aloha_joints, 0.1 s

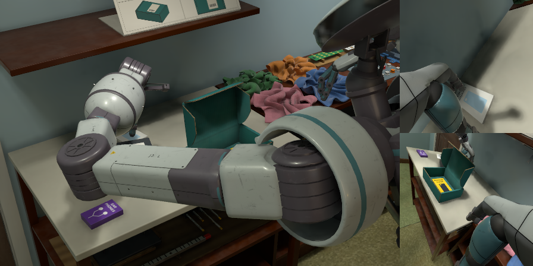R joints 31 57 23 122 86 -95 -10, 524 -433 981, -13 7 -99, 79 61 -6, 119, tips 21 -14 152, 30 125 155, 5 130 154. L joints 104 33 -76 80 52 -63 25, 934 126 887, 7 16 -98, -92 38 0, 66, tips 21 1 154, 21 -117 155, 8 -54 92. Torso joints 401. Base. Camera -398 752 1732, 71 -48 -52, -57 -82 -2
[1.817, 0.578, -1.325, 1.404, 0.907, -1.094, 0.437, 0.56, 0.021, 0.001, 0.154, 0.021, -0.117, 0.155, 0.008, -0.054, 0.092, 0.549, 0.995, 0.407, 2.130, 1.505, -1.666, -0.172, 1.00, 0.021, -0.014, 0.152, 0.030, 0.125, 0.155, 0.005, 0.130, 0.154, 0.401, 0.000, 0.000, 0.000]

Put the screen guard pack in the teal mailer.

[1.807, 0.571, -1.313, 1.336, 1.030, -0.992, 0.187, 0.56, 0.021, 0.000, 0.154, 0.021, -0.116, 0.155, 0.008, -0.054, 0.092, 0.550, 0.995, 0.407, 2.129, 1.505, -1.666, -0.172, 1.00, 0.021, -0.014, 0.152, 0.030, 0.130, 0.153, 0.005, 0.129, 0.154, 0.401, 0.000, 0.000, 0.000]
